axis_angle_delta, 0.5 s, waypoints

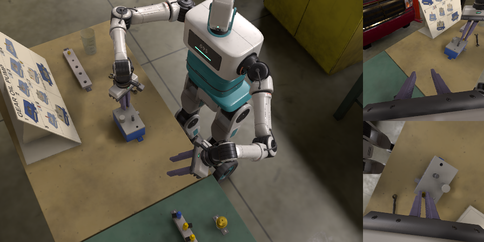R 519 -77 1058, 0 0 -100, 98 19 0, 12. L 582 309 1154, 45 -54 -71, -77 -64 0, 50. Base. Camera 1066 788 2564, -39 -37 -85, -75 65 6

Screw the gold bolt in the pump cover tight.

right position: 0.0 0.0 0.0; rotation: 0.00 -0.01 -1.00 60.9; gripper: 0.0
left position: 0.0 0.0 0.0
